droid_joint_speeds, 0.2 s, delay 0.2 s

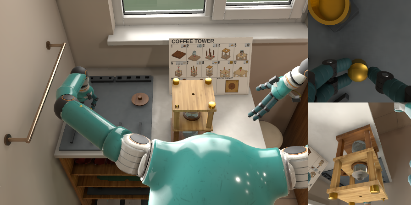R joints 61 86 -22 131 -61 76 79, 328 -171 1133, 14 53 -84, -97 24 0, 126, tips 0 -75 146, 12 74 147, -12 74 147. L joints 67 77 -79 58 -76 70 -44, 478 568 852, 0 -1 -100, 79 -62 1, 19, tips 0 18 145, 12 -18 147, -12 -17 146. Torso joints 485. Base. Camera -471 96 1971, 67 10 -74, 11 -99 -4

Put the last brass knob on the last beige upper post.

[0.00, 0.00, 0.00, 0.00, 0.00, 0.00, 0.00, 0.00, 0.000, 0.000, 0.000, 0.000, 0.000, 0.000, 0.000, 0.000, 0.000, 0.28, 0.24, 0.02, 0.77, -0.07, 0.24, 1.38, 0.97, 0.000, -0.017, -0.007, 0.000, 0.009, -0.003, 0.000, 0.005, -0.002, 0.000, 0.000, 0.000, 0.00]
